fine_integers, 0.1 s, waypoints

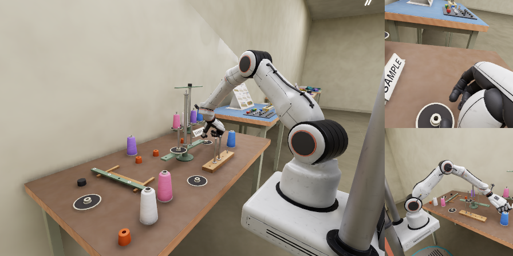R 722 -404 45, 40 -11 -91, -26 -96 0, 22, tips 24 36 155, 24 97 156, 9 62 105, -14 57 94, -30 55 84. Base. Camera -11 640 458, 62 -73 -27, -76 -65 3
72169,-40375,4513,29877,-4010,6568,2212,2395,3620,15465,2419,9713,15611,863,6211,10518,-1439,5699,9370,-3004,5499,8417,0,0,0

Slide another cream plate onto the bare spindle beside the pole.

74238,-40397,2185,29884,-4004,6558,2233,2381,3546,15452,2417,9707,15604,859,6216,10534,-1447,5687,9359,-2971,5505,8355,1,-6,0
